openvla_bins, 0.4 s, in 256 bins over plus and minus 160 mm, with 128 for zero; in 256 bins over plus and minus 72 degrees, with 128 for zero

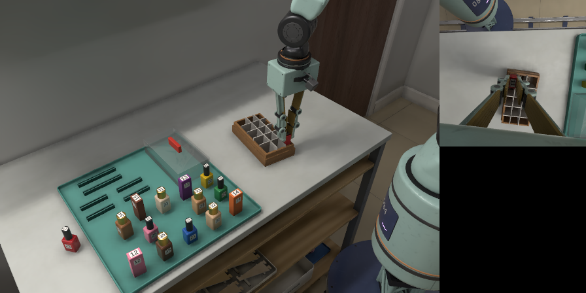R 206 -47 1200, 2 77 64, -88 32 -35, 19. Base. Camera 827, -2 -77 -64

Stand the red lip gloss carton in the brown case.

128 131 130 128 128 128 21 128 128 128
